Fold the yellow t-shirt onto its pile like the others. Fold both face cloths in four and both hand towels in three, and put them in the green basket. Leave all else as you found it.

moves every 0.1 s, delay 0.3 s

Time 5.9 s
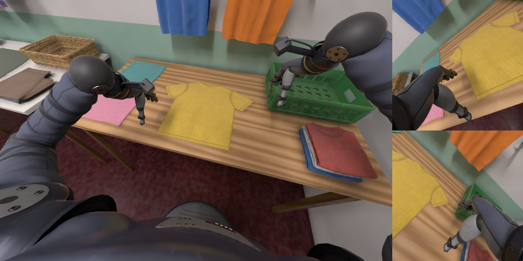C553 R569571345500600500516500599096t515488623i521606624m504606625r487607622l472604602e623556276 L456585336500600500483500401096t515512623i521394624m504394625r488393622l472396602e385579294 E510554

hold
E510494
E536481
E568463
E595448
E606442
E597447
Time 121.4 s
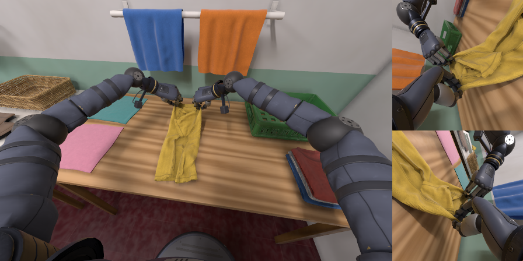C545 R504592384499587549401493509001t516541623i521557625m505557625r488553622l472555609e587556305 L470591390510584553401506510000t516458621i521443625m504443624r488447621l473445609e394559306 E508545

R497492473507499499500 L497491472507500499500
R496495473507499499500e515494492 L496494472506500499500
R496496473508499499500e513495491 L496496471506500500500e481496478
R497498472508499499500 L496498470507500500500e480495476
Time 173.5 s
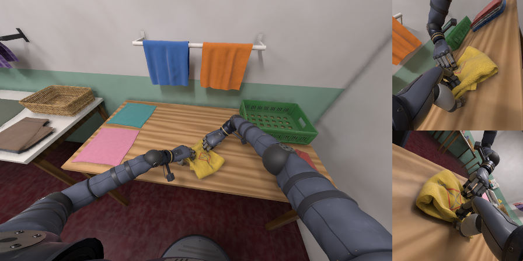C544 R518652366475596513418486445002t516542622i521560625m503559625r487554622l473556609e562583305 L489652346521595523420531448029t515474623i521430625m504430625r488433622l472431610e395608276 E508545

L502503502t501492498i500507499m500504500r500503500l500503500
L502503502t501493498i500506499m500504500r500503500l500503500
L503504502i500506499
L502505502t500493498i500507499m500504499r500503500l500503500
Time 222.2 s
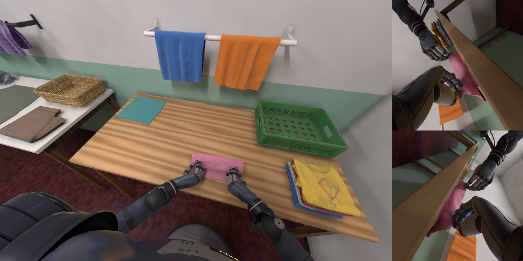C548 R544642314515512598401499515001t516542623i521559625m505557625r487553622l472555609e589620190 L498643323522512597402500522001t516458623i522441625m504443625r488447622l472445609e405620230 E514548

R499507495506500498500 L499507495505500498500
L500503499503500499500
hold
hold
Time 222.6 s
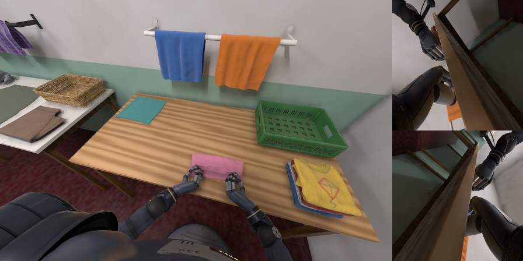C548 R544646311515497599401500515001t516542623i521559625m505557625r487553622l472555609e567623184 L497646320522498598402500522001t516458623i522441625m504443625r488447622l472445609e411621223 E514548

R500500499
hold
hold
hold
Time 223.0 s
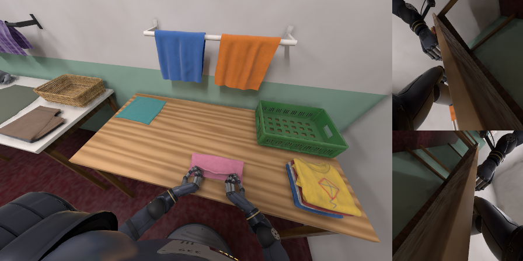C548 R544646310515496599401500515001t516542623i521559625m505557625r487553622l472555609e567623184 L497646319522496597402500522001t516458623i522441625m504443625r488447622l472445609e411621223 E514548

hold
R499500498 L500501497
R499501496 L499502495
R499503493 L498503493
R499503492 L498503492
R499502493 L499502493
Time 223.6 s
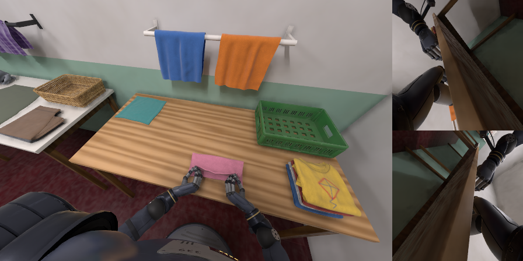C548 R544647309515496599401500515001t516542623i521559625m505557625r487553622l472555609e566623183 L497647318522497597402500522001t516458623i522441625m504443625r488447622l472445609e411621221 E514548

R499502495 L499502495
hold
hold
hold
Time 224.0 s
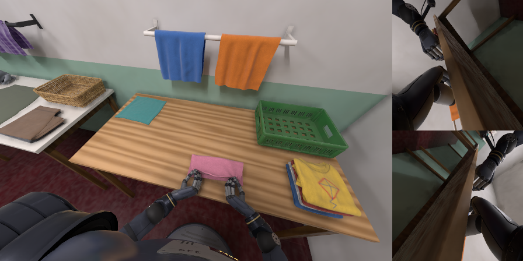C548 R543648306515496599401500515001t516542623i521559625m505557625r487553622l472555609e564622180 L496648316522496597402500522001t516458623i522441625m504443625r488447622l472445609e411620219 E514548

hold
R501500500t500508497i499493498m500498499r500501500l500501500 L499500500t500492497i499507498m501502499r500499500l500499500
R502500499t500498499i499499499m500503499r500507500l500507500 L497500500t500501500i499501499m500497500r500493500l500493501
Rt499488501i500506500m499508500r500512500l500508500 Lt499512501i499494500m500491500r500488500l500489501
Rt499485502i500508500m500509500r501509499l500511500 Lt499515502i500492500m500490500r500491500l500488500
Rt500487502i500508501m500507501r500508500l500508500 Lt499514501i500492500r500492500l501493499
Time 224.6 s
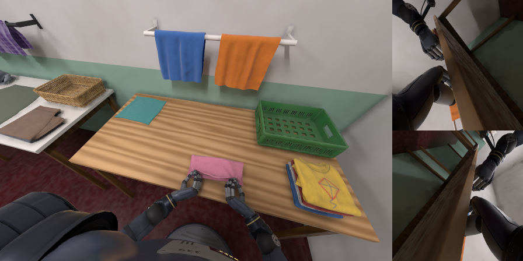C548 R543648306515496599401500515002t516542623i521559625m505558625r487554622l472556609e564622180 L496648315522496597402500522001t516458623i521441625m504443625r488446622l472444609e411619219 E514548

Rl500506500 Lt500507501i500496500r500495500l501495499
Rt500498500i500501500m500501500
hold
hold
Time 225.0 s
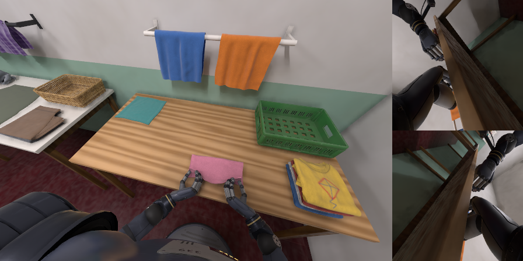C548 R544648306515496599401500515025t515527624i521567625m504567625r488566621l472568609e564621180 L495648315522496597402500522024t515473624i521433625m504433625r488434622l472432609e411619219 E514548

R500499496 L499499496
R499498491 L498498491
R497497485 L497497485
R496497482499501500500 L497497482
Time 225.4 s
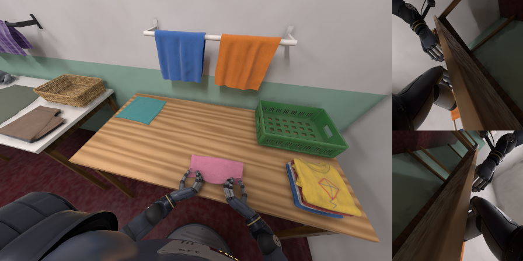C548 R544648305515496599401500515026t515526624i521567625m504567625r487567622l472569609e564621179 L495648314522497597402500522026t515474625i521432625m504432625r488432622l473430609e411619218 E514548

R497498485 L497498485
R499499491 L498499490500500501500
R500499496 L499499496
hold
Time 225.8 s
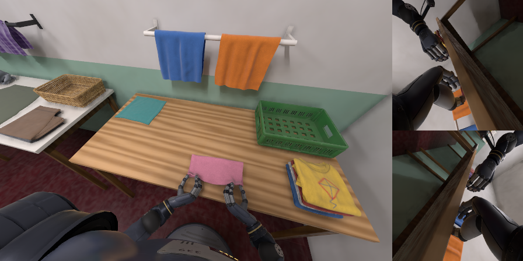C548 R542647299516497599401500516026t515526624i521567625m504568625r487567622l472569609e562617174 L494647308522497597402500522026t515474625i521432625m504432625r488432622l473430609e410616212 E514548

L500500500
hold
L500499500t500501500i500499500m500499500r500499500l500499500
R501496502497499501500 L501495502497499500500
R503491503493499502500r500501500l500501500 L501490505493498501500t500503500i500497500m500497500r500497500l500497500
R505485505489499502500 L502483507489498502500
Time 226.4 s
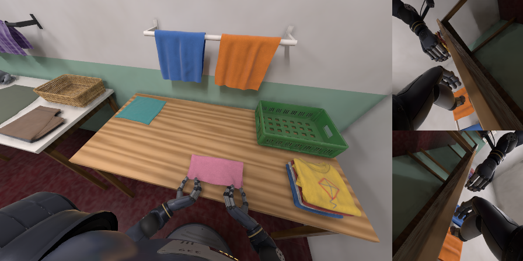C548 R542646297516497599401500516026t515526624i521567625m504568625r487567622l472569609e562617173 L494647307522497597402499522027t515474625i521432625m504432625r488432622l473430609e410615211 E514548

R506480507486499503500t500499500i500501500 L503479508486498502500t500504500i500497500m500496500r500496500l500496500
R506480508487500503500 L504480508485498502500i500498500
R506483507488500503500m500501500 L504482508486498502500t500501500i500499500m500499500r500499500l499500500
R507485507486500503500e580465559 L504485508486497502500t500503500i500497500m500498500r500498500l500498500
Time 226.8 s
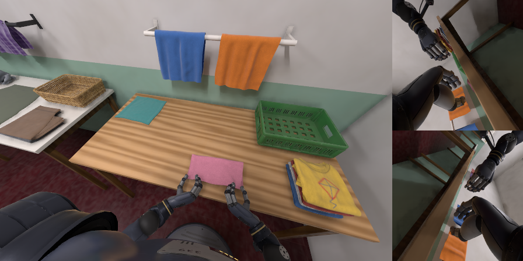C548 R544642299514510598401500514026t515526624i521567625m504568625r487568622l472570609e586613177 L494641309519509598402500519032t515477625i521430625m504430625r488429622l473427609e405614216 E514548

R509486508485500503500e562462557 L504487508485497502500t500501500i500499500m500499500r500499500l500499500e500508523
R510489508486499502500e543465547 L504490508485496501500t500504500i500496500m500496500r500496500l500496500e507511519
R510490509488499502500 L505494507486494500500t500501500i500499500m500499500r500499500l500499500e515514512
R510491510489500502500 L506497507487492499500t500504500i500496500m500496500r500496500l500496500
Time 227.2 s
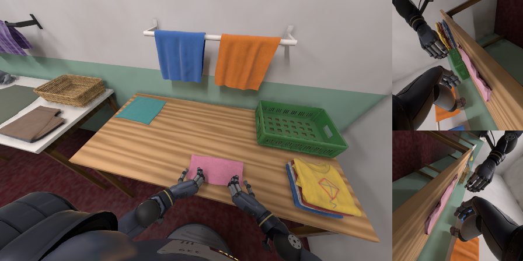C548 R546635302513531594401498515028t515526624i521568625m504568625r487568622l472570609e620599201 L496635312515532594401501515038t515480625i521427625m504427625r488426622l472425609e401616226 E514548

R510491510490500502500 L507497507488491498500t500501500i500499500m500499500r500499500l500499500
R510491510490500502500 L507497507488490498500t500505500i500496500m500496500r500496500l500495500
R510491511491500502500 L508497507487490498500t500501500i500499500m500500501r500499500l500499500
R510492511491500502500 L509497506487490498500t501505500i500495500m500496500r500495500l500496500
